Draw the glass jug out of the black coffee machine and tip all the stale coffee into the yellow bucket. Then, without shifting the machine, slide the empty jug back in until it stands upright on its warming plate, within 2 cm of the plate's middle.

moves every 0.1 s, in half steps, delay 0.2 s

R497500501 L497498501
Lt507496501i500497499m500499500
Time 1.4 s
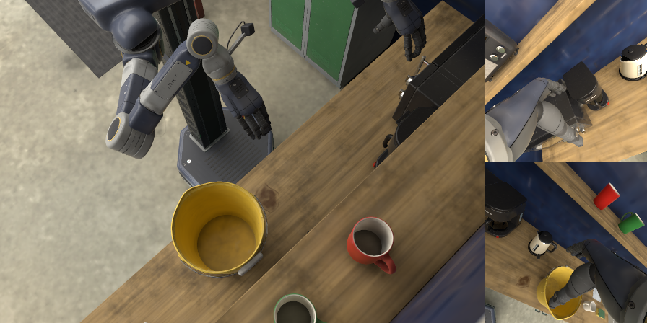C569 R487763381500600500568500426096t515488623i521606624m504606625r487607622l472604602e415757366 L581775435500600500433500574096t515512623i521394624m504394625r487393622l472396602e565769518

Lt537473501i501491496m500491499r500496499
R496498502 Lt558443487i503475486m500478495r498487495l497496497
Lt550418467i505470479m500461483r496472485l494491493
Lt510412453i505470475m500465479r496469480l490484486
Lt485439464i503484485r497479484l491484485
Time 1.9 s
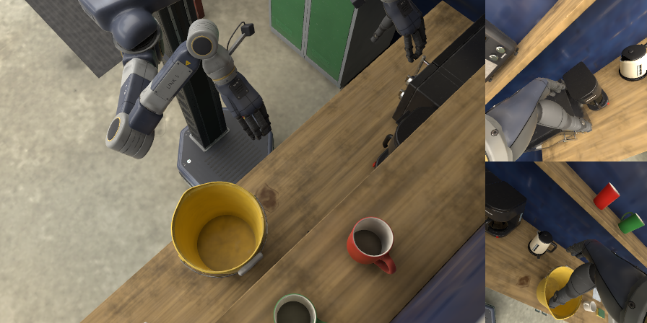C569 R487763381500600500568500426096t515488623i521606624m504606625r487607622l472604602e415757366 L581775435500600500433500574089t552488624i522385620m504384624r487388620l471395602e565769518

Lt479469482m500491491r498489489l493487487
Lt487490495i500497496l497495494
Lt493496498l499497496
R494500501 L495500497497502501500
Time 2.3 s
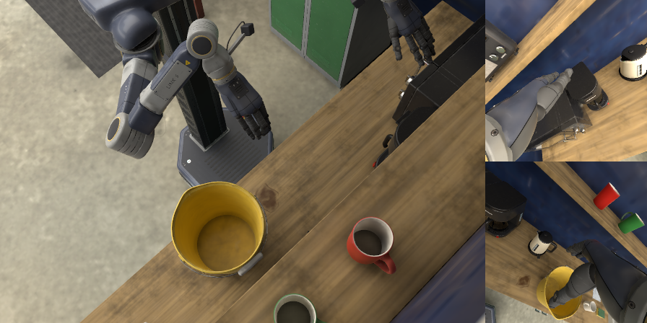C569 R486763381500600500568500426096t515488623i521606624m504606625r487607622l472604602e415757366 L581775435500600500433500574033t563401577i527358599m504349604r483358600l461380589e565769518

R488500500 L490502489494504501500i500499499l500500499
R479500496 L483504478489508503500t499499500i500499499
R468502492 L477506462482512506500t500499499
R458502488 L471508449477516507500i500499498
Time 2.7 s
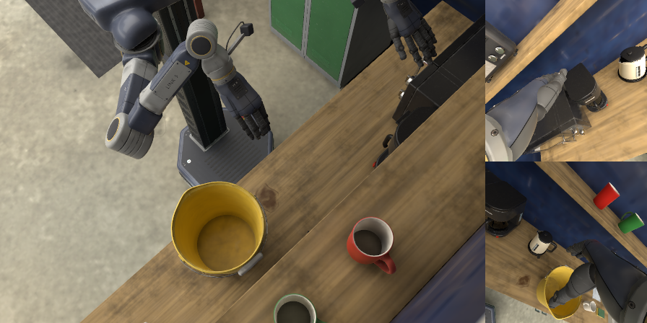C569 R486763381500600500568500426096t515488623i521606624m504606625r487607622l472604602e414757366 L581775433499600498434501575029t556397575i526359600m504347602r482355597l460377585e565770518

R451504484 L465512438474520507500
R448504484e452516501 L463512435470520510500e498550477
R448504484e450512504 L464510437469520509500i500499499
R449502487e447514505 L462506441468518510500i500499499
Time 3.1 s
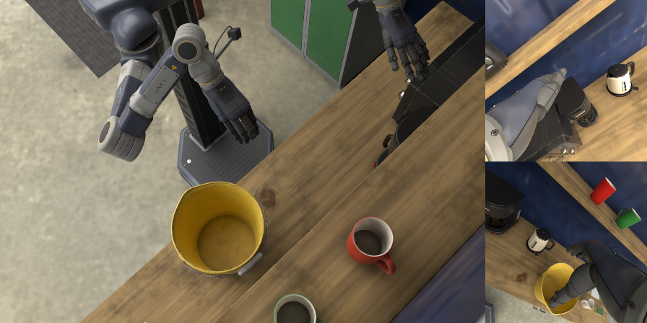C569 R479764379500600500567500426096t515488623i521606624m504606625r487607622l472604602e407761365 L576777424494599485441508580029t556396575i526359600m504347602r482355597l461378585e565778514

R449502487e445512508 L462502443468516510500
R449502487e435506514 L463498446467516512500i501499498
R450504485e433500520 L462496451467514512500i501498497
R450504485e431502523 L463494453467512512500
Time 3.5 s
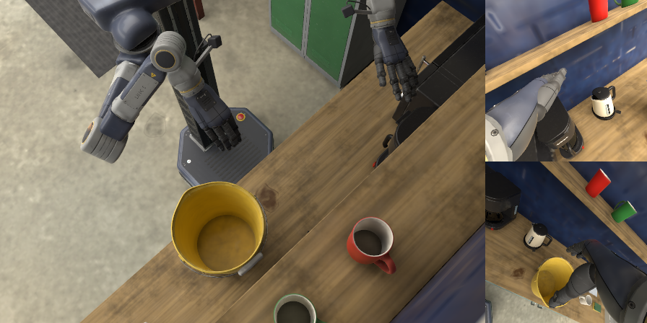C569 R467765375500600500568500426096t515488623i521606624m504606625r487607622l472604602e395763367 L567778408482591462453525584029t556396574i526359600m504347602r482355597l461378585e563789509

R449502487e431500528 L465492454465510514500
R449502487e433500531 L467490458465508514500i500499499
R450504485e437504534 L471488463467506515500
R450504485e440506536 L475484468466504517500
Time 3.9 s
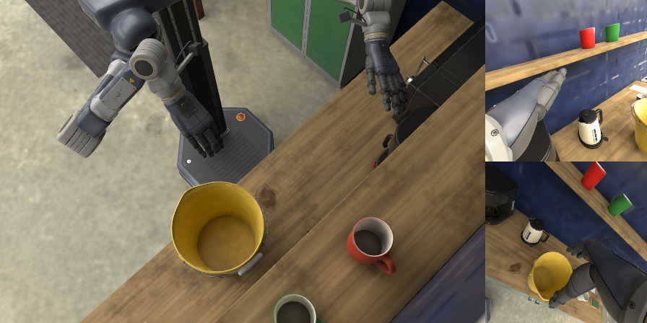C569 R456766371500600500568500426096t515488623i521606624m504606625r487607622l472604602e380763372 L559777396469577444458542580029t556396574i527357597m504347602r482355597l461378585e559801504

R450502485e442502539 L478482472465502518500
R451502488e446500542 L482484477466500517500
R451504488e449500544 L485486479468498518500
R449504487e453502546 L492486483467496519500
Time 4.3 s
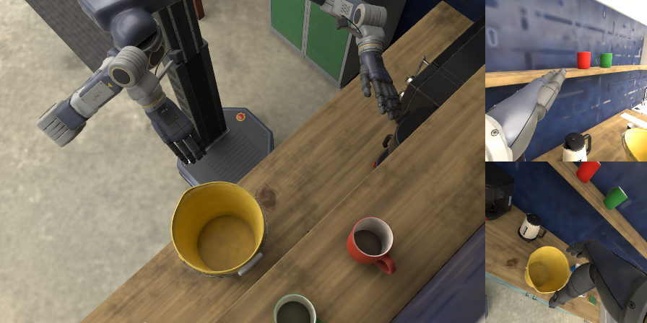C569 R446767367500600500568500426096t515488623i521606624m504606625r487607622l472604602e367764380 L553773387459556428454556569030t556396574i527356597m504347602r482355597l461378585e553812500

R450502485e458510540 L499486487467494519500
R452502486e473516528 L504488493469490519500
R452502486 L508490495471488520500
R451504488 L511496497472488522500
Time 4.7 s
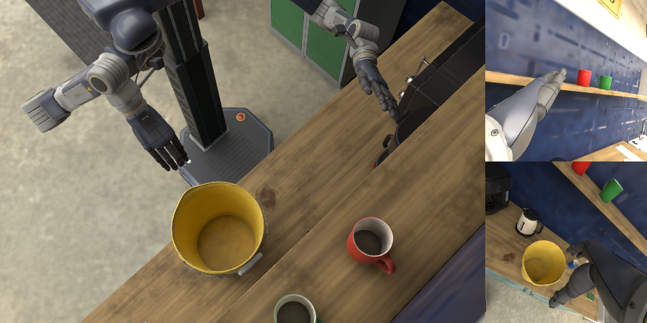C569 R435768364500600500568500426096t515488623i521606624m504606625r487607622l472604602e356765390 L550769382455530416444564553030t556396574i527356597m504347602r482355597l461378585e545822497

R451504488 L516500501473486521500
R452504486 L523504505475484522500
R452502486 L527508510476482523500
R451502488e486516522 L529514514479478522500
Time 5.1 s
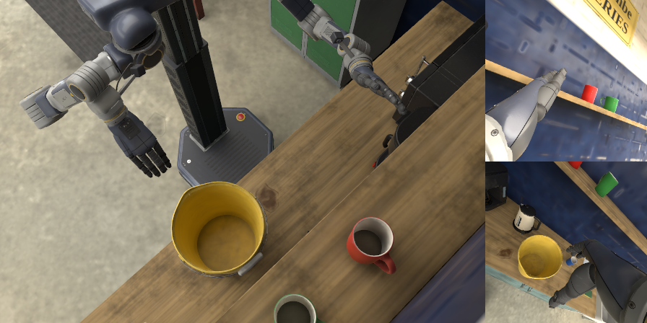C569 R424769360500600500568500426096t515488623i521606624m504606625r487607622l472604602e352771395 L553767381461505408430563533030t556396574i527356597m504347602r482355597l461378585e536829495

R453502489e488516523 L531520515479478522500
R451502488e488514519 L533524518481476523500
R451502488e490514515 L538532522483474523500e443528486
R454502488e494518510 L535536524486474522500
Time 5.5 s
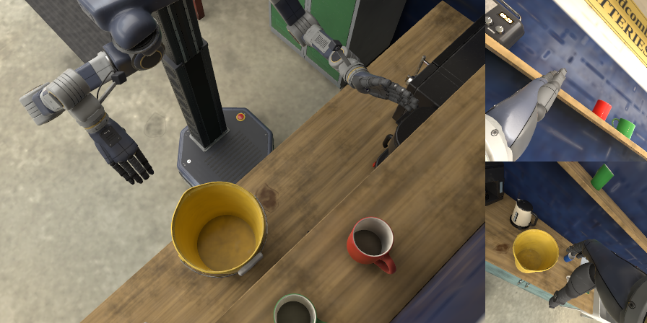C569 R413770357500600500567500426096t515488623i521606624m504606625r487607622l472604602e349775400 L560769382476484404417554512030t556396574i527356597m504347602r482355597l461378585e528835495

R452504486e501520503 L535544527489474521500
R452502486e500516504 L536548529489472521500
R453502489e496510510 L534552533491470522500
R453502489e494506513 L532558536493470522500
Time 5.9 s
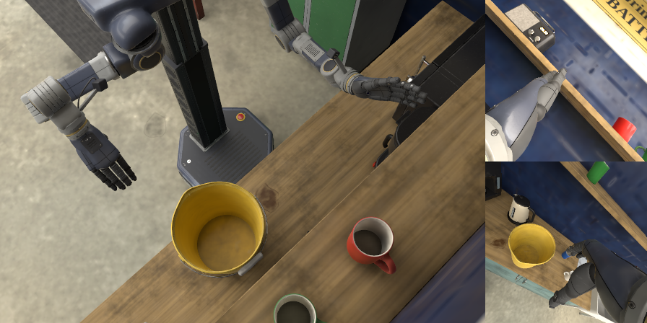C569 R404770354500600500568500426096t515488623i521606624m504606625r487607622l472604602e347779402 L568776386496473404409541492030t556396574i527356597m504347602r482355597l461378585e517841493

R453502489e494504513 L527562540496470521500
R451504488e495502508 L526566542498470522500
R452504486e496500507 L523568543499468521500
R454502488e497500508 L519570545502468520500
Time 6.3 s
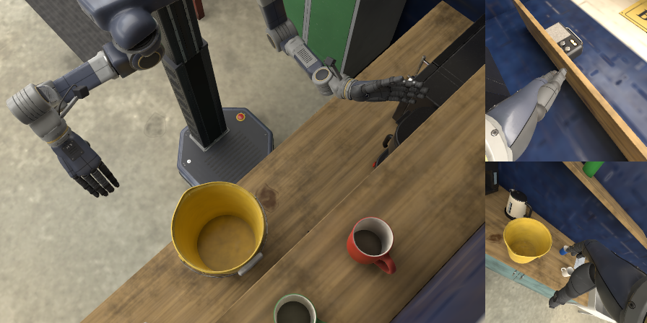C569 R393771350500600500567500426096t515488623i521606624m504606625r487607622l472604602e346781405 L576788393522469408408525470030t556396574i527356597m504347602r482355597l461378585e510843495

R454502488e496500510 L513570548502470520500
R451504488 L508574552503468521500
R451502488 L503574556506468520500
R455500489 L500570552506472518500
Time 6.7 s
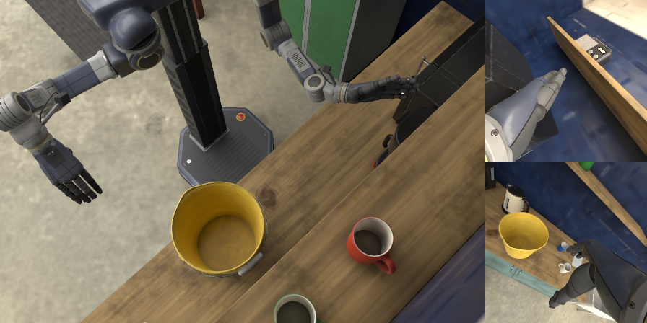C569 R382772346500600500567500426096t515488623i521606624m504606625r487607622l472604602e345781407 L582805403550475417416509446030t556396574i527356597m504347602r482355597l461378585e504844497

R460502492 L500564545507474516500
R471500494 L502548534504480512500
R480500497500500500500 L501530524502486508500
L502516515
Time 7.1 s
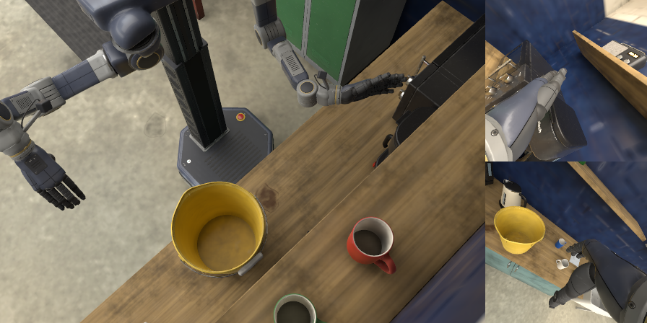C569 R372773343500600500567500426096t515488623i521606624m504606625r487607622l472604602e345781408 L583820413568486428428502431030t556396574i527356597m504347602r482355597l461378585e500846500

R498498503 L500504507502498501500
hold
hold
hold
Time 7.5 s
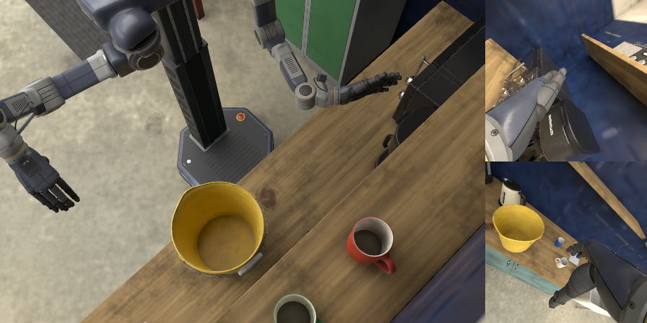C569 R369774342500600500568500426096t515488623i521606624m504606625r487607622l472604602e345780408 L584826418575491434434500425030t556396574i527356597m504347602r482355597l461378585e500846500

hold
hold
R500496507 L501498506
hold
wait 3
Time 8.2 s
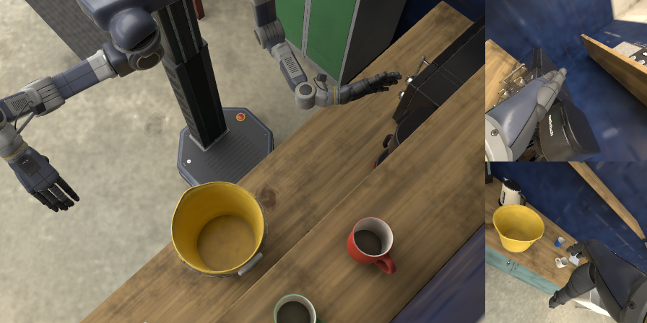C569 R369773342500600500567500426096t515488623i521606624m504606625r487607622l472604602e345780408 L584826418575491434434501425030t556396574i527356597m504347602r482355597l461378585e500846500

R501502503e498500503 L501502503e501506498
R500510504e498508503 L501510503e501514498
R500520504e500522500 L501520503e501524498
R501530506e501532498 L500532504e501532498
R502540504e500542500 L500542504e500538500
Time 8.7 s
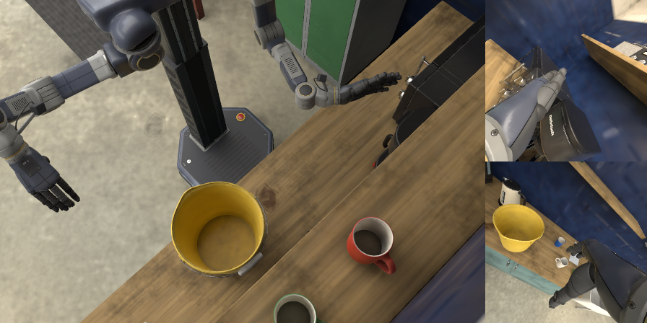C569 R369774342500600500567500426096t515488623i521606624m504606625r487607622l472604602e344781409 L584827418575491434434501425030t556396574i527356597m504347602r482355597l461378585e500847500

R500548504e501548503 L501550503e500540500
R500548504e500548500 L501548503e500540500
R500542504e500542500 L500542504e501540498
R501538503e501540498 L500538504e501540498
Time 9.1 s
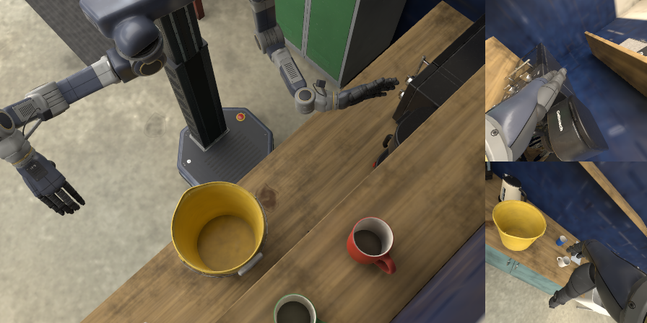C569 R369783342500600500567500426096t515488623i521606624m504606625r487607622l472604602e344790409 L584836418575491434434501425030t556396574i527356597m504347602r482355597l461378585e500855500

R500538504e501540498 L501538503e501540498
R501536506e501538498 L501538503e501540498
R500538504e500540500 L501538503e501540498
R501536503e501538498 L500538504e501540498
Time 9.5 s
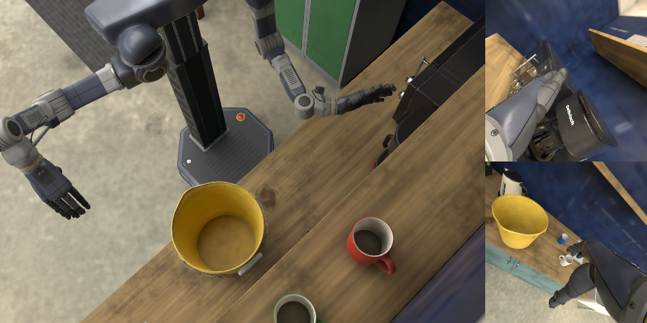C569 R369793342500600500567500426096t515488623i521606624m504606625r487607622l472604602e344799409 L584845418575491434434501425030t556396574i527356597m504347602r482355597l461378585e500864500

R501538503e501540498 L500540504e501540498
R500540504e500540500 L501540503e501540498
R500538504e500540500 L501538503e501540498
R500536504e501538498 L501536503e501540498
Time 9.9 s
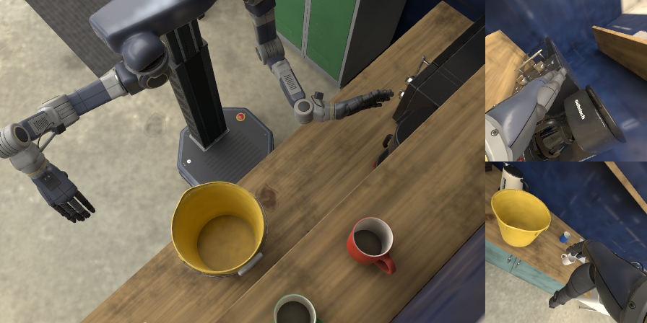C569 R369801342500600500567500426096t515488623i521606624m504606625r487607622l472604602e344808409 L584854418575491434434501425030t556396574i527356597m504347602r482355597l461378585e500873500

R501538503e501540498 L500540504e501540498
R501538503e500540500 L500540504e501540498
R502538504e500540500 L501538503e501540498
R500536504e500540500 L501538503e501540498
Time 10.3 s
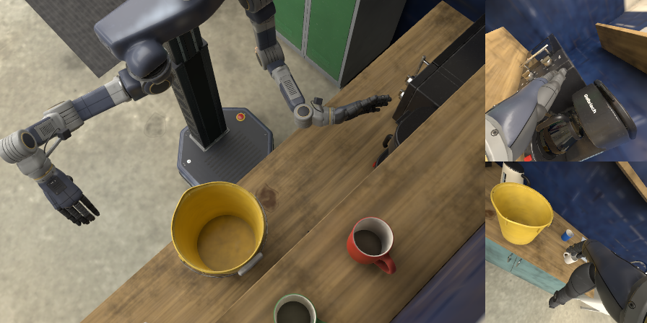C569 R369810342500600500567500426096t515488623i521606624m504606625r487607622l472604602e344817409 L584863418575491434434501425030t556396574i527356597m504347602r482355597l461378585e500881500

R500538504e501540498 L499540502e501540498
R500536504e501538498 L498536503e501540498
R501528503e499532497 L501528503e501540498
R501514503e499518497 L502516504e502528497
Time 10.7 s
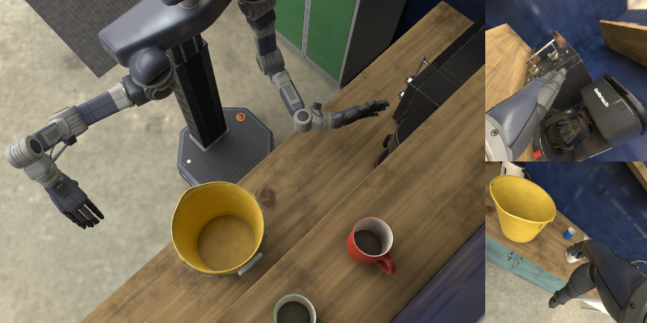C569 R369819342500600500567500426096t515488623i521606624m504606625r487607622l472604602e344825409 L584872418575491434434501425030t556396574i527356597m504347602r482355597l461378585e500890500

L501506503
hold
R500500504
hold
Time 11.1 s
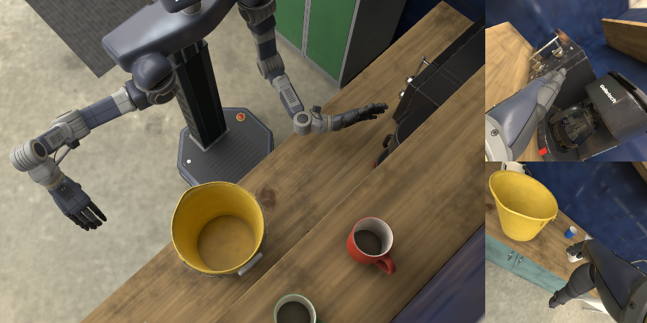C569 R369823342500600500567500426096t515488623i521606624m504606625r487607622l472604602e344830408 L584875418575491434434501425030t556396574i527356597m504347602r482355597l461378585e500896500

hold
L507502497
L514506490
L524512477
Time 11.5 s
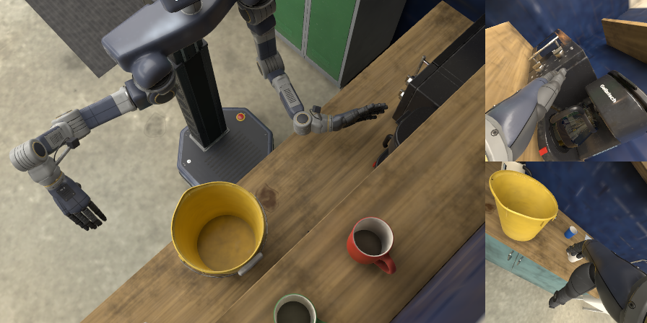C569 R369823342500600500567500426096t515488623i521606624m504606625r487607622l472604602e344830409 L584876418575491434434501425030t556396574i527356597m504347602r482355597l461378585e500896500

L532516468
L535518463
L535516463
L532508468
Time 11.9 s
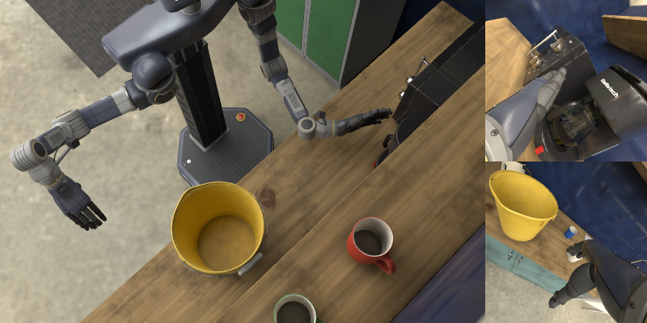C569 R369823342500600500567500426096t515488623i521606624m504606625r487607622l472604602e344830409 L588878413575491434434501425030t556396574i527356597m504347602r482355597l461378585e504895495

L528502475
L524500477
L522498480
L516496486
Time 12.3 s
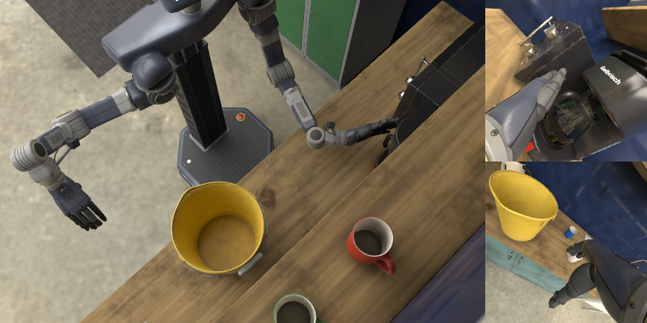C569 R369823342500600500567500426096t515488623i521606624m504606625r487607622l472604602e344830409 L595880405575491434434501425030t556396574i527356597m504347602r482355597l461378585e509891487

L509498494499500502500
L506498499
hold
hold
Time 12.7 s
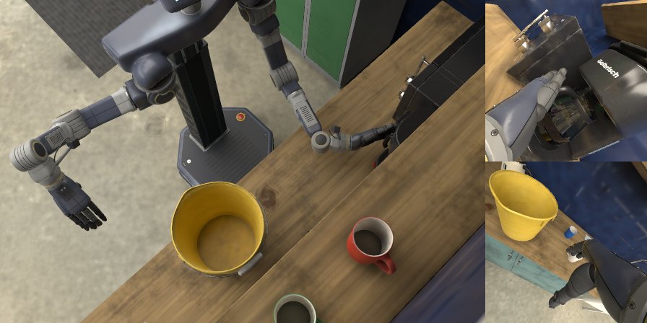C569 R369823342500600500567500426096t515488623i521606624m504606625r487607622l472604602e344830409 L599880401575491434434500425030t556396574i527356597m504347602r482355597l461378585e512889483

L500500504
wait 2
Li500503503
Lt502501501i498518513m501510509r501504504l500500501
Lt506504502i497542515m501534518r502521514l501509508
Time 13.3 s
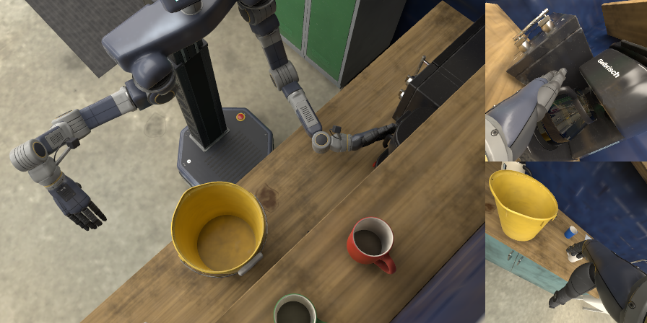C569 R369823342500600500567500426096t515488623i521606624m504606625r487607622l472604602e344830409 L599880401575491434434500425030t556396574i527356597m504347602r482355597l461378585e512889483

Lt507505503i497548507m501552512r503546516l504529514
Lt507507504i498539497m500550501r503552504l506544508
Lt503504503i499521495m500532494r503543494l506540497
Lt502503502l503523494
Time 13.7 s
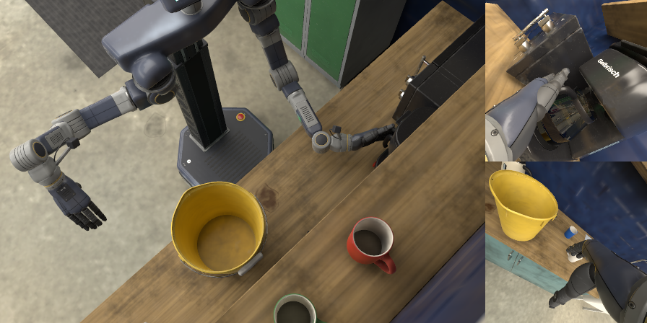C569 R369823342500600500567500426096t515488623i521606624m504606625r487607622l472604602e344830409 L599880401575491434434500425000t561400577i524403611m505391619r485390614l463397598e512889483

Li500505497m500508497
Ll501505498
Ll501505498
Li499513492m500515492r500514492l500502498
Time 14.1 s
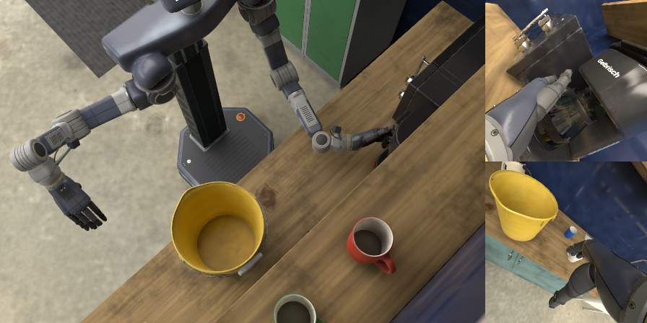C569 R369823342500600500567500426096t515488623i521606624m504606625r487607622l472604602e344830409 L599880401575491434434500425000t564404579i523418607m505413613r487421606l467429593e512889483

L499498502
L498498499i500512492m500513492r501513492l500499500
L499498497i500511491m500511490r501511490
L499498497i500500501m500510490r501509490
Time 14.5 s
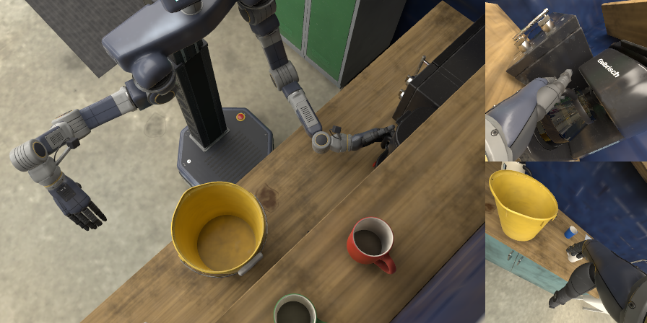C569 R369823342500600500567500426096t515488623i521606624m504606625r487607622l472604602e344830409 L599880401575491434434500425000t564404580i522431598m505429604r487434599l468432591e512889483

L498498496m500509489r500508489
L498498496m500507489r500506489
L501500498m500507489r500506489
L501500498m500507488r500499503
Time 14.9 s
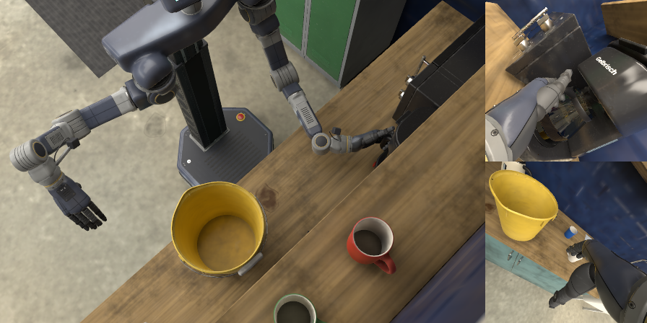C569 R369823342500600500567500426096t515488623i521606624m504606625r487607622l472604602e344830409 L599880399575491434434500425000t564404580i522433598m505441592r488445586l468431591e512888482

Lm500507488
L502498501i500502498m500500499r500500499l501505496
L503498502t499499500i500503498m500500499r500501498
L502496504498500499500t497499500i500504497m500500499l501505496
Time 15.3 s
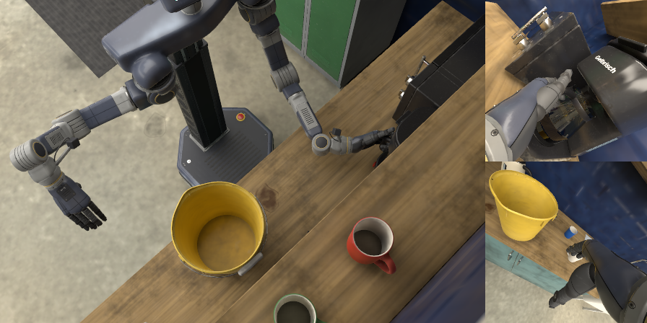C569 R369823342500600500567500426096t515488623i521606624m504606625r487607622l472604602e344830409 L599880399575491434434500425000t564404580i522432598m505448578r488447585l468431591e513888481

L503492507498500496500i500504496m500501498r500501498l500504498
L504490509496500495500i500505496m500501497r500502497l500504498
L504488512494500494500t496498499i500504496l500504498
L497484520493500493500t495498499i500504496m500500497r500501497l501503497
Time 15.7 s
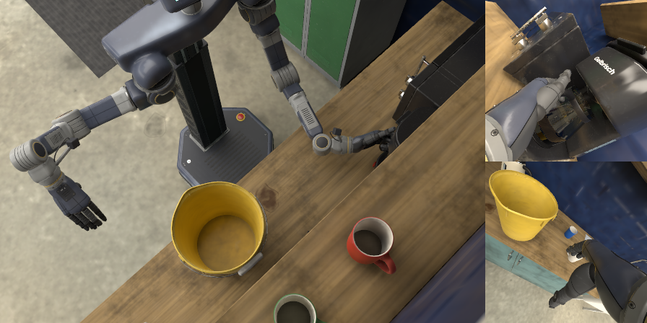C569 R369823342500600500567500426096t515488623i521606624m504606625r487607622l472604602e344830409 L599879399575490434434500425000t562403579i522436595m505449577r488448582l469437586e513888481

L492482528495500492500t495498499i500504496r500501497l501503497
L483484539497500493500t496498499m500500497r500501497l500502499
L472488549i500503497m500500497r500501497l500502499
L466490559498500496500i500503497m500500497r500501497l500501499
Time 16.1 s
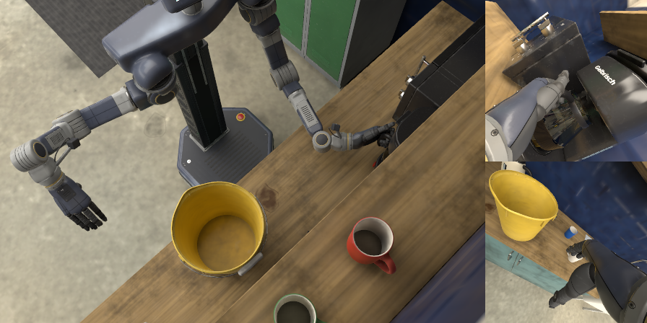C569 R369823342500600500567500426096t515488623i521606624m504606625r487607622l472604602e344830409 L599877403574484435434500425000t556401578i522441591m505450574r488450577l470442583e512889484

L465490563m500500497r500501497l500501499
L464490565498500496500i500503497m500500497r500501497l500501499
L464492565i500502497m500500497r500501497l500501499
L463494564498500496500i500502497m500500497r500501497l500501499
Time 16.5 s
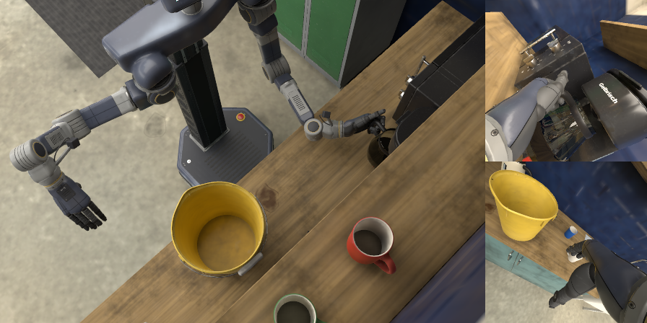C569 R369823342500600500567500426096t515488623i521606624m504606625r487607622l472604602e344830409 L592875415574482435434501425000t555400578i522444589m505451570r488451574l470444581e505894494

L463494564i500502497m500500497r500500497l500501499
L463490564497502498500i500502497m500500497r500500497l500501499
L464484562497504498500i500502497m500500497r500500497l500501499
L468478555498506496500i500502497m500500497r500500497l500501499
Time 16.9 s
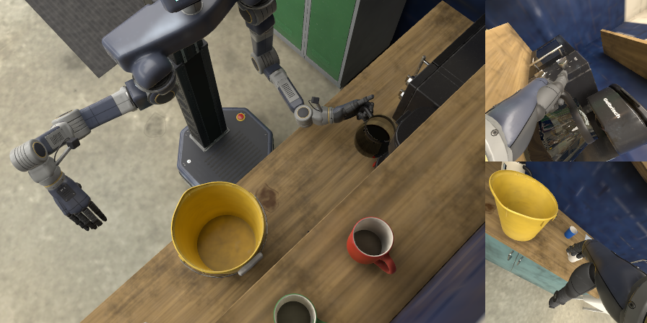C569 R369823342500600500567500426096t515488623i521606624m504606625r487607622l472604602e344830409 L584875429573481434434502425000t555400578i522447587m505452567r488452570l470444580e495897507

L474472545498510496500i500502497m500500497l500501499
L482472533497510498500i500502497m500499497r500500497l500501499
L488478523498508499500i500502497m500499497l500501499
L493486512i500502497m500499497
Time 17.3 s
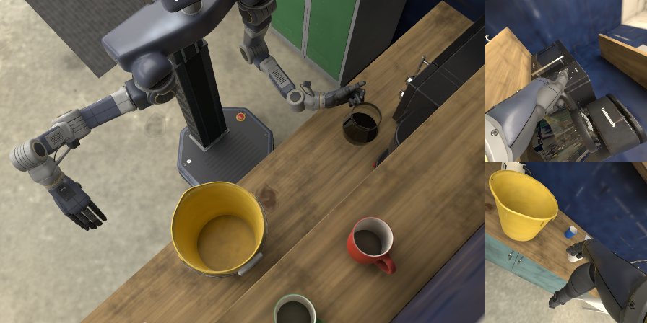C569 R369823342500600500567500426096t515488623i521606624m504606625r487607622l472604602e344830409 L577870440569480430429502429000t555400578i522450584m505454564r488452567l470445579e484897518

Li500502497r500500498l500501499
L500496504497500501500i500502497m500499497r500500498
Li500501497r500500498
Li500501497r500500498l501501499
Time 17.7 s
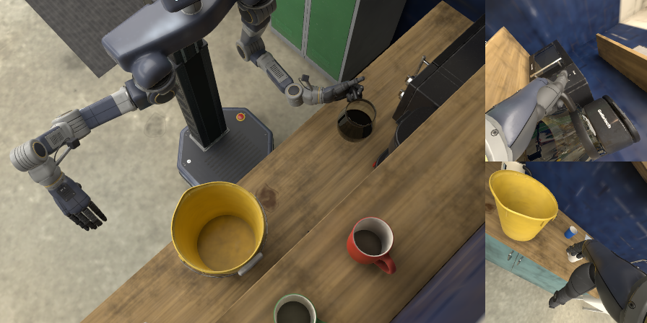C569 R369823342500600500567500426096t515488623i521606624m504606625r487607622l472604602e344830409 L576868441567480429427503431000t555400578i522453582m505454561r488453565l470446578e481896521

L499498502497500501500i500501497m500499498
Lr500500498
L499496497497504501500i500501497m500499498l500501499
L497494493497510501500m500499498
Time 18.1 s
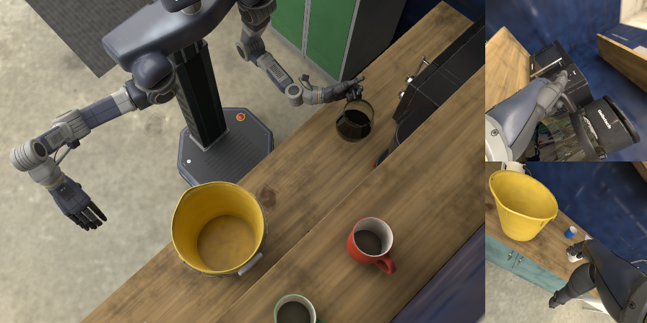C569 R369823342500600500567500426096t515488623i521606624m504606625r487607622l472604602e344830409 L576868441567479429427502431000t555400578i522454580m505455560r488454563l471447577e481896521

L493492484497518501500r500500498
L490490475497526501500i500501498m500499498l500501499
L486486465498532499500i500501498
L484486462500536500500i500501498m500499498
